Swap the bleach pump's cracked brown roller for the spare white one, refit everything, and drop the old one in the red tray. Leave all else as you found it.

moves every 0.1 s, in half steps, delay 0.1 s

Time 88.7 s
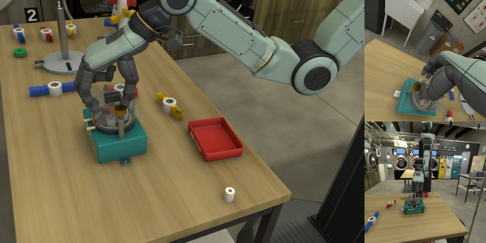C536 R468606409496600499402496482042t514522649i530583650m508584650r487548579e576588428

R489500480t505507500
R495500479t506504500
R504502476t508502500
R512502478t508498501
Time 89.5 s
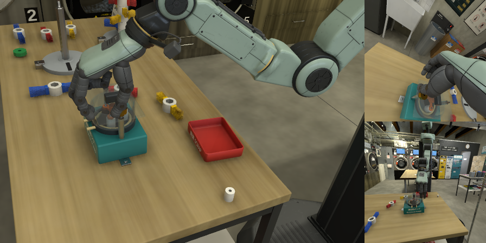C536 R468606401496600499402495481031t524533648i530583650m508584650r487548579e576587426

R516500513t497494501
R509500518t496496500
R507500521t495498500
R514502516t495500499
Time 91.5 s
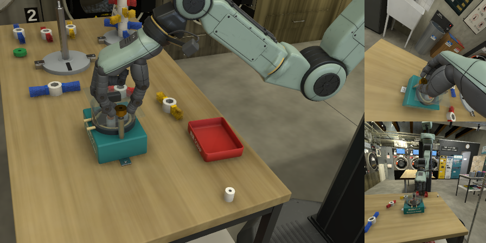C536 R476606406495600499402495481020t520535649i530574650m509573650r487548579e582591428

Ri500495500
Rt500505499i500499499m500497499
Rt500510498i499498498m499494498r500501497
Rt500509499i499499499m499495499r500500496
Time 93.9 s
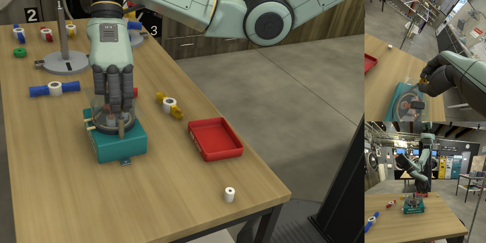C536 R476602406501600495517495402017t520536649i530571649m508573650r487551568e549564436

R508484473500542500500t500512497
R510498465500556500500t500514496i499495499m499493497
R510506461500562500500t500514496m499492497
R511508459500562500500
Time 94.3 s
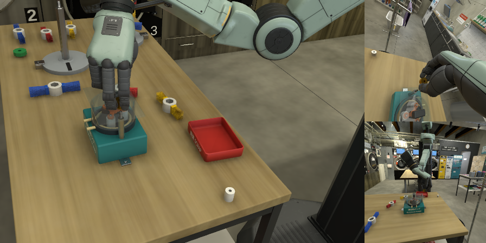C536 R477599401499600496487496401016t519537648i531571649m508573650r487551568e557573434

R510518463500556500500i499494498
R509534467500550500500
R509554467500550500500
R510568465500554500500
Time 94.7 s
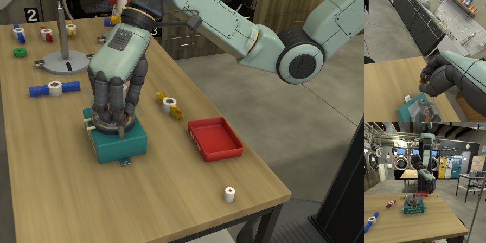C536 R479603393498600497446496416016t519537648i530571650m508573650r487551568e570583429

R510574465500556502500
R510574463500556502500
R507570467500550502500
R506564475502540502500
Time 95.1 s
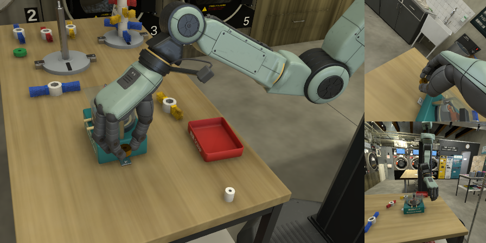C536 R481618385497600497416496446016t519537648i530571650m508573650r487551568e584592425

R504560485502526500500
R504554490500514500500
R501542496
R500530500t501511497i499496499
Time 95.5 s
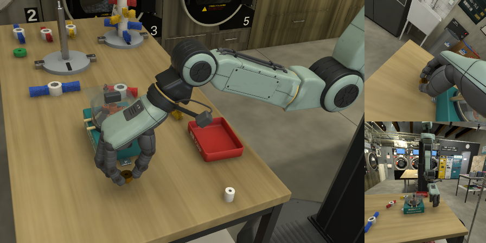C536 R482631381496600498406496465016t519537648i530571650m508573650r487551568e590594422

R500516500t501510497i500497499m500493497
Rt501509498m500494497
R500500500
hold
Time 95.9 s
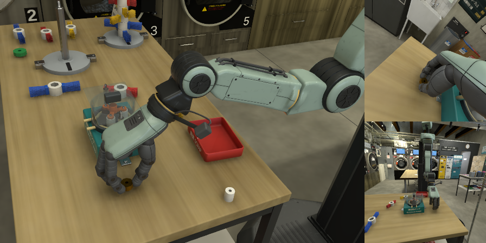C536 R482636381496600498406496465016t519537648i531571650m508573650r487551568e591594423

Rt500508498i499498499m500495498
Rt500503499i500499499m500498499
Rt500499500i500501500m500501500
hold
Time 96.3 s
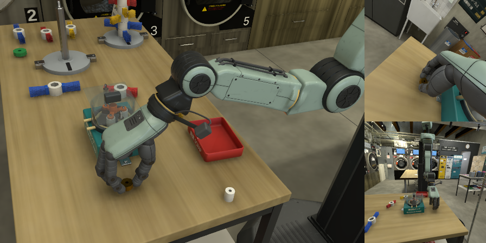C536 R482636381496600498406496465017t519536649i531571649m508573649r487551568e591594423

Ri500501500m500501500
Rt500499500i500501500m500501500
Rt500497500i500503500m500503500
Rt500493500i500509500m500508500r500499503
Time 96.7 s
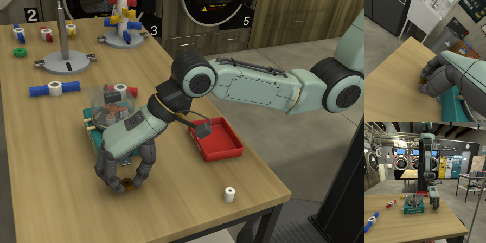C536 R482636381496600498406496465020t519535649i531572649m508575650r487551568e591594423

Ri500510500m500508500r500499506
Rt500497500m500505500r500499506
Rt500501500r500499507
Rr500499506
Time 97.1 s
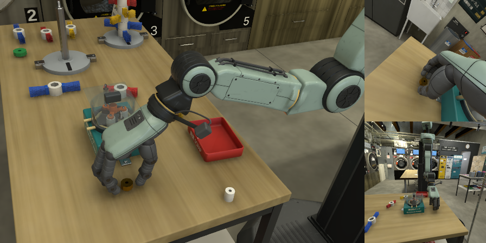C536 R482636381496600498406496465035t519528649i531582649m508583650r487550573e591594423

Rr500499505
R500488500
R500472500500502500500
R499450508500508500500
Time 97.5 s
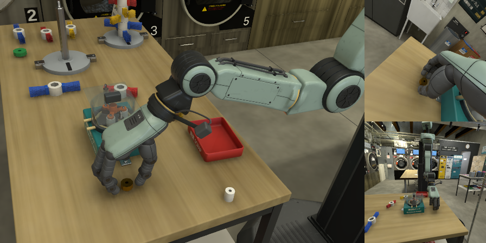C536 R482635381496600498406496465034t519530649i531583649m508583650r487549579e591594423

R496432515500516500500
R492418525500526500500
R489412531500534500500
R489412533502538498500
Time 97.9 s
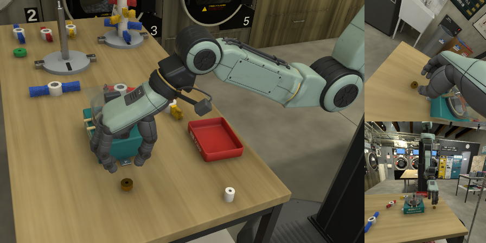C536 R481621384495600498403495477034t519530649i531583649m508583650r487549579e589593422

R488416535502538498500
R488434539500542498500
R485452546500550498500
R482470552502558500500
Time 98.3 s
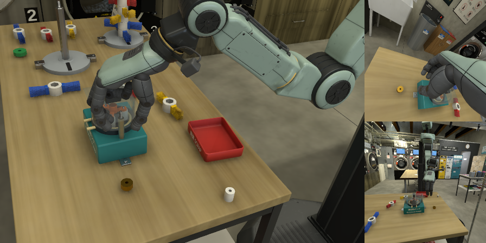C536 R478603392496600499400496507034t519530649i531583649m508583650r487549579e582590419

R481484558502562500500
R480492560502566498500
R480494562502566498500
R480496560502564498500
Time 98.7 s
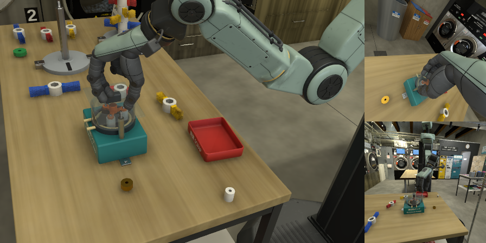C536 R474598404496600501414496551034t519530649i531583649m508583650r487549579e575585416

R481496558502562500500
R484502548502554500500
R488510539502542498500
R492526525502528500500
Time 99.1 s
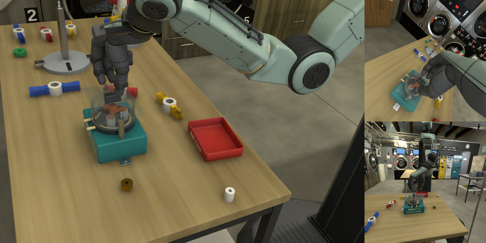C536 R470598416497600503445496584034t519530649i531583649m508583650r487549579e566579415

R496542514502514500500
R499542506502506500500
R500528502500502500500
R500514500
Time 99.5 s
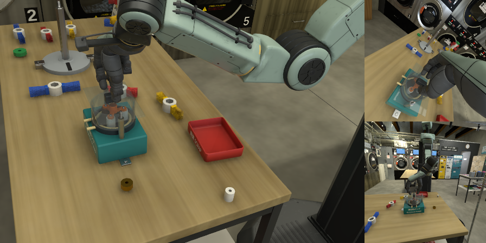C536 R469605420498600504458495591034t519530649i531583649m508583650r487549579e565578415

hold
hold
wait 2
Rt500503500i500498500m500497500
Rt500505500i500497500m500495500
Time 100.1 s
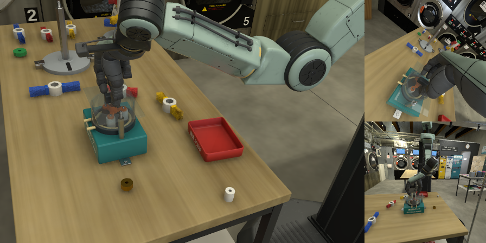C536 R469607420498600504458496590034t519530649i531583649m508583650r487549579e565578416

Rt500505500i500497500
Rt500504500i500497500m500495500
Rt500504500i500497500m500495500
Rt500504500i500497500m500495500
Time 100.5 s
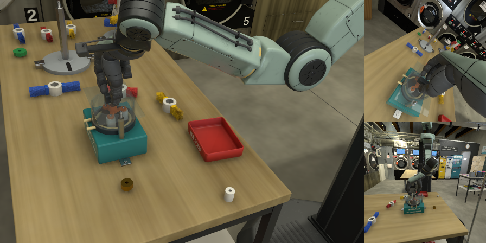C536 R469607420498600504458496590024t519535649i531580649m508577650r487549579e565578416

Rt500504500i500496500m500495500
Rt500504500m500495500
Rt500504500i500496501m500498500
Rt500499500i500496501m500500499
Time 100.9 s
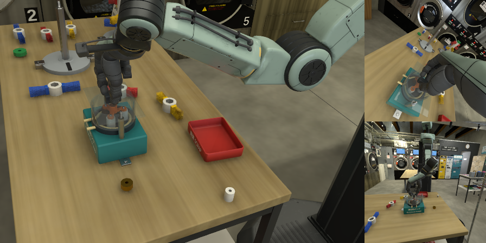C536 R469607420498600504458496590015t519539649i531575650m508572650r487549579e565578416

Ri500495500
Ri500493499
Rt500505499i499497499m500498500
Rt501512497i498495498m500495498r500500498
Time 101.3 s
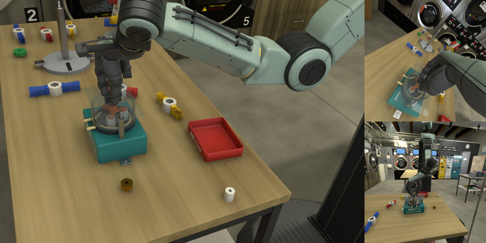C536 R469607420498600504458496590015t519538649i531571651m508572650r487549579e565578416

Rt502518495i498493497m500493497r500500496
Rt502518495i499491497m500492497
R500494500t502516495i499491497r500500497
R500480500r500500497
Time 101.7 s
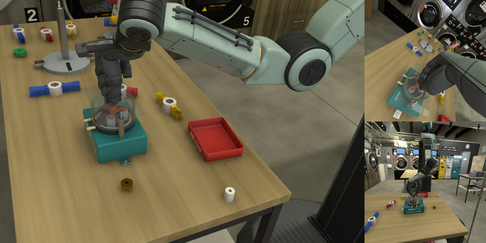C536 R469607420498600504458496590011t519541649i531571650m508571649r487549576e565578416

R500456500r500500497
R500430500m499492496r500500497
R499422494500498500500r500501497
R495432483500490500500
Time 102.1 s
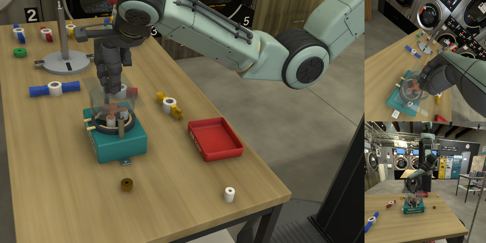C536 R469598420498600504458496590011t520541649i531571650m509571650r487549573e563576415

R489452468500482500500r500501497
R484476451500472498500
R478492434500464500500
R474498423500456500500r500501498
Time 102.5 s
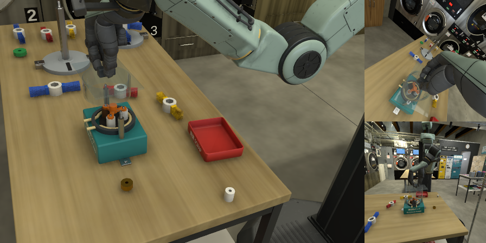C536 R467588413498600504446496584011t520541649i531571650m508571649r487550569e560572412

R476504423500456500500
R478510434500462502500
R481526442498468502500
R484552449498470502500
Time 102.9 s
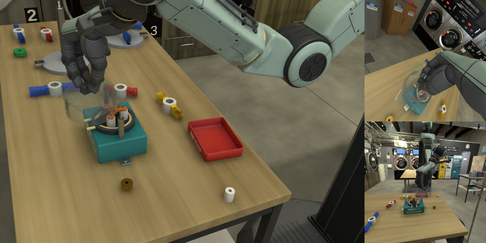C536 R461588397497600504423495563011t520541649i531571650m508571649r487551567e561572408

R484572451498472502500
R482586447500470500500
R482588447500470502500
R485582453498474502500
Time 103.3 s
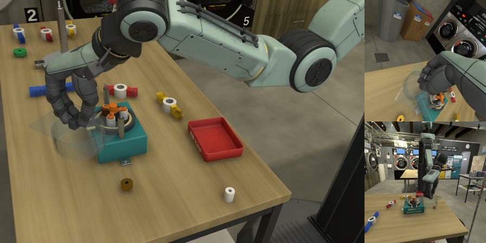C536 R457603386497600503410496544011t520541649i531571650m508571649r487551567e563574407

R491570466498480502500
R495560483498488502500
R497550493498494502500
R498538498
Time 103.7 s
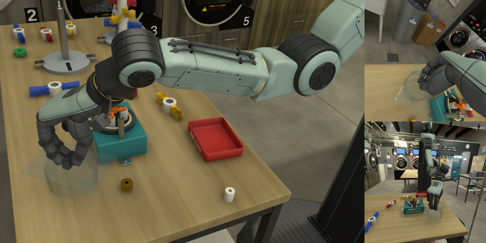C536 R455619378496600502405496530011t520541649i531571650m508571649r487551567e565575406

R500524500
R502510502
hold
hold
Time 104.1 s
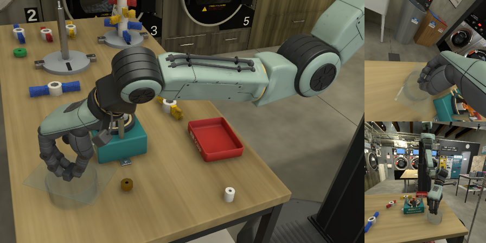C536 R455624377496600501404496529011t520541649i531571650m508571649r487551567e566576407

R500502500
Rt501509497i499495498m500496498
Rt500501500i500499500m500499500
Rt500499500i500501500m500501500
Ri500501500
Rt500499500i500501500m500501500
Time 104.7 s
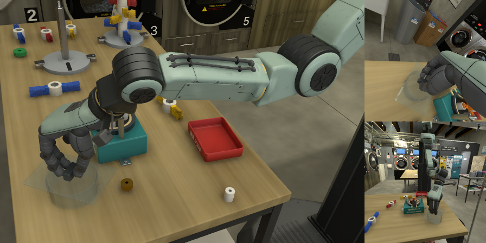C536 R455624377496600501404496529014t519539649i531572650m508572650r487551567e566576407

Ri500501500m500501500
Rt500496500i500505500m500505500
Rt500493500i500507500m500507500r500498505
Rt500494500r500497507
Rt500497500r500497508
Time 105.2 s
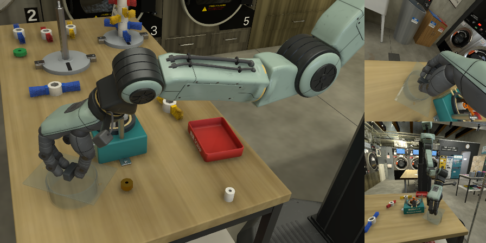C536 R455625377496600501404496529023t519535649i531577650m508577649r487550568e566576407

Rr500499507
Rr500500505
R500492500r500501503
R500478502i499500500r500501502
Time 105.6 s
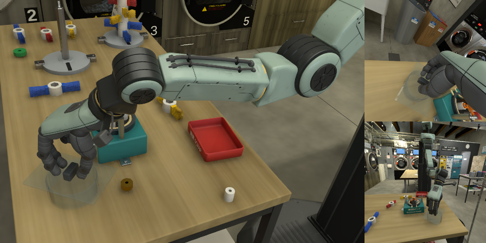C536 R455625377496600501404496529029t519532649i531580650m508580650r487548578e566576407

R504462513500502500500
R511448532500508500500
R520442554500512500500
R526440575500516498500
